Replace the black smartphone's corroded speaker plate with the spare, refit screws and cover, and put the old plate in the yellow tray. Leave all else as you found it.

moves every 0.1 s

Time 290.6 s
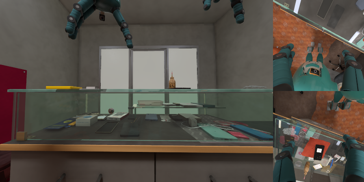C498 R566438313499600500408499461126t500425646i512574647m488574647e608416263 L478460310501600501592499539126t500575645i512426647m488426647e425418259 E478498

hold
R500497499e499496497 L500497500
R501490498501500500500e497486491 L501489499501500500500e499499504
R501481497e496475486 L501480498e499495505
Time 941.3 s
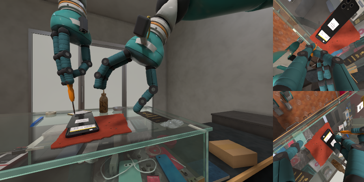C500 R490502299450586501414450506084t500449646i512550646m488551646e594439295 L462489306504600497541501591000t500494638i512484657m488480657e415448249 E478500

R496516493528476498500 L495513501501508508500
R495515494528477498500 L497515501
R494514495527476498500 L498518500
R492513496527477498500 L500517500
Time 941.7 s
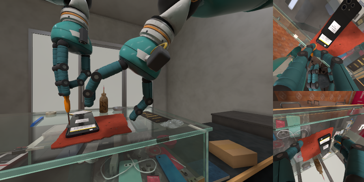C500 R488508297448583518420460455084t500449646i512550646m488551646e591438296 L461496306499600498545502589000t500494638i512484657m488479657e415450250 E478500

R487513498524479499500e484501507 L500512500
R482513500522481499500e479502509 L501506500
R479511503521482499500e476504510 L500502500
R476509505521482499500
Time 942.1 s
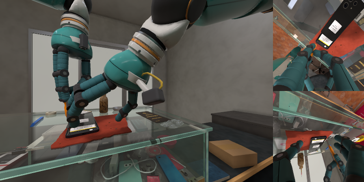C500 R479513297441576528439481423084t500449646i512550646m488551646e582439300 L461499306499600498545502589000t500494638i512484657m488479657e414451251 E478500

R475508506521482499500
R476506506520484499500
R486504503512490499500
R495501501
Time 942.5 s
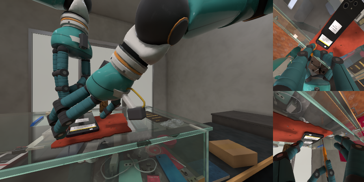C500 R471515299436570533455500411084t500449646i512550646m488551646e573442303 L461498306499600498545502589000t500494638i512483657m488479657e414451251 E478500

hold
hold
hold
hold
L500500500500497500500e500496498
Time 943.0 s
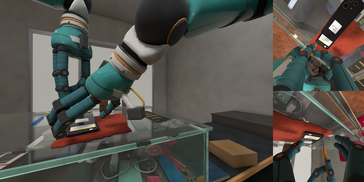C500 R471515299436570533455500411084t500449646i512550646m488551646e573442303 L461498306499600498545502589000t500494638i512484657m488479657e414451251 E478500

L498500500501479500500
L497499499502460500500
L497500499501451500500
L497500499500449500500
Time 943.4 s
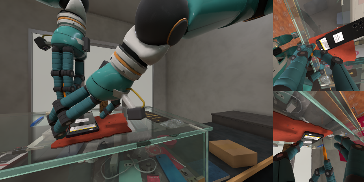C500 R471515299436570533455500411084t500449646i512550646m488551646e573442303 L460498306500600499488501599000t500494638i512483657m488479657e413449249 E478500

L497500499500449500500
L498499498500449501500
L498499497500449501500
L498499497501449500500
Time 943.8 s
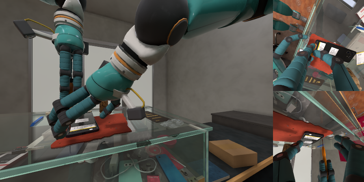C500 R471515299436570533455500411084t500449646i512550646m488551646e573442303 L459498305501600499422501563000t500494638i512483657m488479657e413446247 E478500

L499500497501448500500
L500501497500452500500
L500501498500470500500
hold
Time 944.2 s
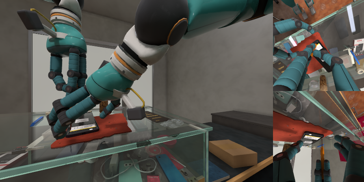C500 R471515299436570533455500411084t500449646i512550646m488551646e573442303 L459498304501600500401501512000t500494638i512484657m488479657e412443245 E478500

L500501500
L500501500500500500500
hold
L500500500
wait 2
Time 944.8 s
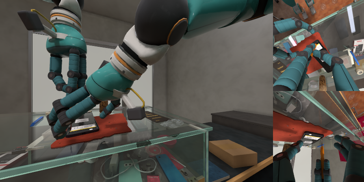C500 R471515299436570533455500411084t500449646i512550646m488551646e573442303 L459499304501600500401501512000t500494638i512484657m488479657e412443245 E478500

L500501500
L500503501
hold
L499502500
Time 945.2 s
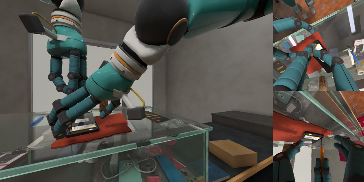C500 R471515299436570533455500411084t500449646i512550646m488551646e573442303 L459500305501600500401501512000t500494638i512484657m488479657e412443246 E478500

L500502500
L500502500
L500502500
L500502500
L500502500
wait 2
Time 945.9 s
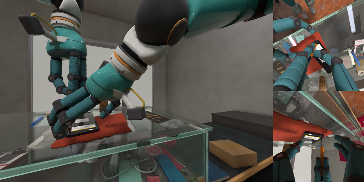C500 R471515299436570533455500411084t500449646i512550646m488551646e573442303 L459500305501600501401501512000t500494637i512484657m488479657e412443246 E478500

L500502502499520500500
R500500500 L500502503499541500500
L501502503500549500500
L501502503500549500500t500509501e502506504
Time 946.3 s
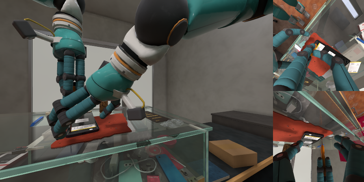C500 R471515299436570533455500411084t500449646i512550646m488551646e573442303 L459500305501600500417501556000t500493637i512483657m488479657e412446247 E478500

L502502502500549500500
L503502502500549500500t500509501m500510498
L503502502500550500500t500505500i500502500m501500500
L503501502500550500500t500499497m500494501
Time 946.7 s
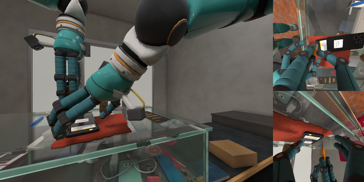C500 R471516299436570533455500411084t500449646i512550646m488551646e573442303 L460501306501600499477501597000t500504639i512486657m488489656e413449249 E478500

L503501501500549500500t500490494i500503499m501491502
L503500500500550500500t500492501m500494501
L503500499499550500500t500493501m500497501
L504500499500549500500t500491499i500502499m500502500
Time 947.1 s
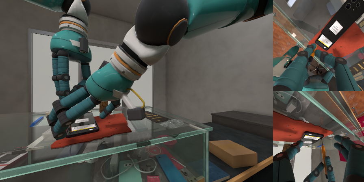C500 R471515299436570533455500411084t500449646i512550646m488551646e573442303 L461501306500600499549501587000t500498639i512486656m488479657e413452250 E478500

L503500498500549500500t500491499m499505500
L502500498499545500500i501502500m498506499
L501500499499528500500t500495499i501501500m497509499
L501500499500510499500
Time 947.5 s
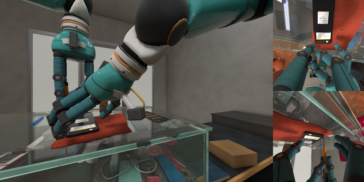C500 R471515299436570533455500411084t500449646i512550646m488551646e573442303 L462501306499600499590501544000t500495641i512484656m488477658e414454251 E478500

hold
L500501500500500500500
hold
L500500500
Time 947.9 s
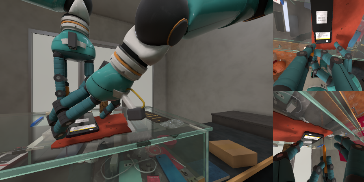C500 R471515299436570533455500411084t500449646i512550646m488551646e573442303 L463501306499600499591501542000t500495641i512485656m488477658e413454251 E478500

Rt500505499i500495500m500495500
Rt500511493i500488492m500487492 L500498500
Rt500511491i500488491m500487491 L500496500
R500498500t500508492i500486486m500486486 L500494500
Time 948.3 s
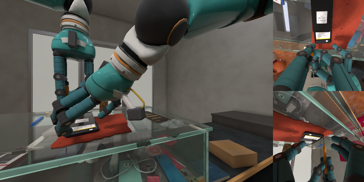C500 R471515299436570533455500411063t500459640i512539640m488539640e573442303 L463500306499600499591501543000t500495641i512485656m488477658e413454251 E478500

R502496501498501501500t500509490i500488490m500489490 L499492501500499499500
R512495505490508501500t500510492i500489494m500490494 L493490503498490495500
R523495509482516501500i500491498m500491498 L486489506496481490500
R527493512478520501500t500504498m500495500 L483489508495478488500
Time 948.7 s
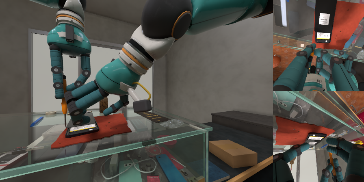C500 R476514301439574530444488418038t500470630i512525631m488526631e579441301 L460496307507600497583496555000t500495641i512485656m488477658e412454250 E478500

R528493512477520501500t500504500m500496500 L483488508494477487500
R527493511477520502500t500506500 L483488507494476487500
R524492510477520502500t500501499i500498499m500497499 L484489507495477488500
R519491508476521501500t500502500i500499500m500499500 L487490506495477488500
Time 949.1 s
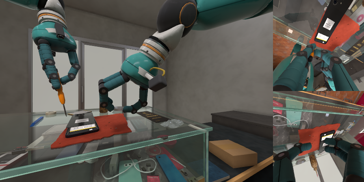C500 R488511306446582521423463448029t500475629i512522630m488522631e592440297 L453491310528596495557488581000t500495641i512485656m488477658e407455247 E478500

R513490505475522501500t500502499i500498499m500498499e511497493 L491491504495477487500e488501491
R508488502474522501500t500507497i500495498m500495498e506496495 L500492501495478488500
R505485501474522501500t500502500i500501500m500501500 L510493498495480489500
R503484500474522501500 L519497495495481490500
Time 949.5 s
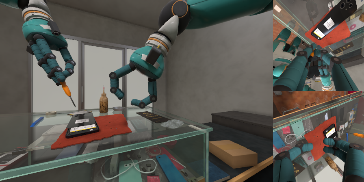C500 R492506307450586506413451493022t500479628i512519629m488519629e595439295 L453487311546589500525487596000t500495641i512485656m488477658e402457243 E478500

R503482500473523502500t500498502 L523496493496481490500
R503480499473523502500 L525497492496481490500
R503478499474523501500 L525497492495481490500
R503476499474523501500 L525497493495481489500
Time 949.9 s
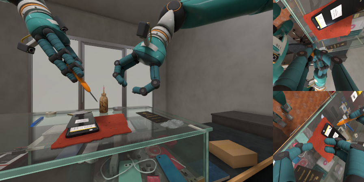C500 R494497307448585490420457542027t500477630i512522630m488522630e597440294 L464485308557581509495492600000t500495641i512485656m488477658e397458239 E478500

R503476499474523502500e506497495 L525497493496481489500
R503477499474522502500e506497495 L525498492496480489500
R503476499474522502500e506498495 L524497493496482490500
R503477499473523502500 L515498495497489494500
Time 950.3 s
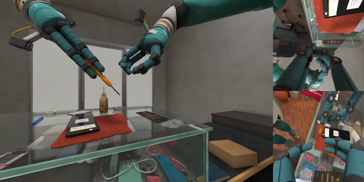C500 R495486306441577477443480579027t500477630i512522630m488522630e600439292 L475484305565572522467501594000t500495641i512485656m488477658e393458234 E478500

R502479499475521502500
R497495497485513501500e503507502
R490507496495504500500
R486513495
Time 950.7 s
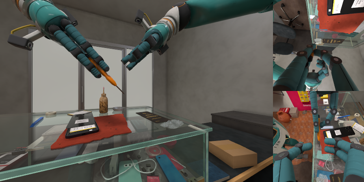C500 R493483305435571472461500592027t500477630i512522630m488522630e601441292 L476484305566572524463503593000t500495641i512485656m488477658e392458233 E478500

R487513495
R492509496
hold
hold
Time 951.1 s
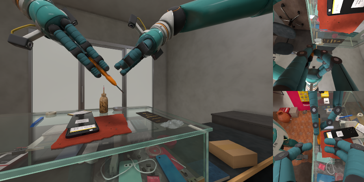C500 R489486303435571472461500592027t500477630i512522630m488522630e599441294 L476484305566572524464503593000t500495641i512485656m488477658e393458233 E478500

hold
hold
R495506499
R491511498
R489513497499501501500
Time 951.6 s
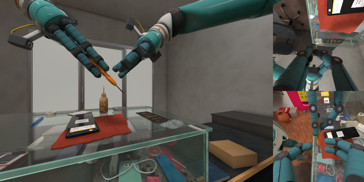C500 R487489303435571472461500592027t500477630i512522630m488522630e597442295 L476484305566572524464503593000t500495641i512485656m488477658e392458233 E478500

R490511496
R491510496500500500500e494506506
R492509497e494508507
hold
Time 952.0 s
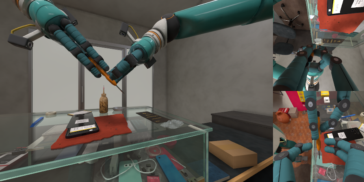C500 R483493301434570472461501592027t500477630i512522630m488522630e595444297 L476484305566572524464502593000t500495641i512485656m488477658e393458233 E478500

R499501500
L500499500
hold
R500501500t500506500i500496501m500496501
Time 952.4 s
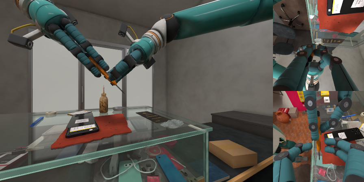C500 R483493301434570472461500592027t500477630i512522630m488522630e594444297 L476484305566572524464502593000t500495641i512485656m488477658e392458233 E478500

Rt500507500
Ri500495500m500495500
Ri500495500m500495500
Rt500502500i500495500m500495500
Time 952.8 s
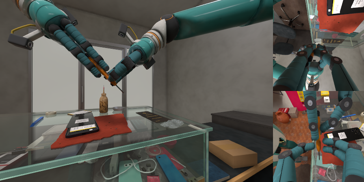C500 R483493301434570472461501592016t500484630i512517631m488517631e594444297 L476484305566572524464503593000t500495641i512485656m488477658e392458233 E478500

Rt500502500i500495500m500495500
Rt500503500i500495500m500495500
Rt500504500i500495500m500495500
Rt500504500i500499500m500495500
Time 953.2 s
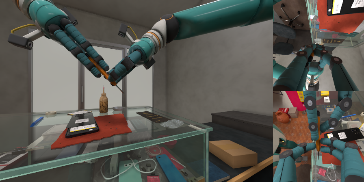C500 R483493301434570472461501592008t500486630i512512631m488511631e594444297 L476484305566572524464503593000t500495641i512485656m488477658e392458233 E478500

Rt500501498i500498498m500498498
Rt500504496i500495497m500496497
Rt500507494i500493495m500494495
Ri500493496m500493496
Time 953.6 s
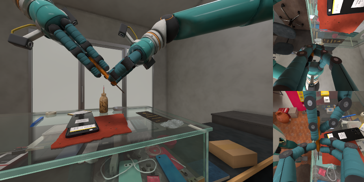C500 R483493301434570472461501592006t500487629i512511630m488510630e594444297 L476484305566571524464503593000t500495641i512485656m488477658e392458233 E478500

Rt500508496i500492497
Rm500493497
hold
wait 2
Lt500521510i500501500m500501500
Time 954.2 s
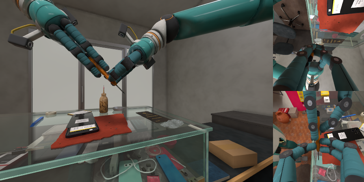C500 R483493301434570472461501592005t500487629i512510631m488510630e594444297 L476484305566571524464503593000t500495641i512485656m488477658e392458233 E478500

Lt500523510i500501500m500501500
Lt500517506i500499500m500499500
Lt500510500m500501500
Lt500510500
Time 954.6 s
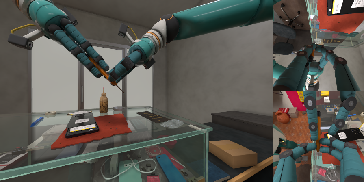C500 R483493301434570472461501592005t500487629i512510631m488510630e594444297 L476484305566571524464503593018t500516650i512485656m488477658e392458233 E478500

Lt500510499
Lt500509499
Lt500507499
hold
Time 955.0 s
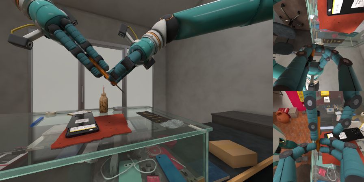C500 R483493301434570472461501592005t500487629i512510631m488510630e594444297 L476484305566571524464503593030t500527649i512485656m488476658e392458233 E478500

hold
L500500498
L501501497
L501501496
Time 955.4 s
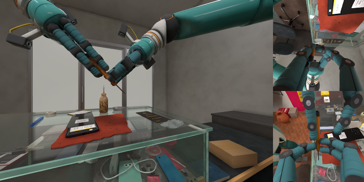C500 R483493301434570472461501592005t500487629i512510631m488510630e594444297 L476484304566571524464502593032t500530649i512485656m488477658e392458233 E478500

L501502496t500502501
L502503496
L502503497t500496499
L501502498t500495498
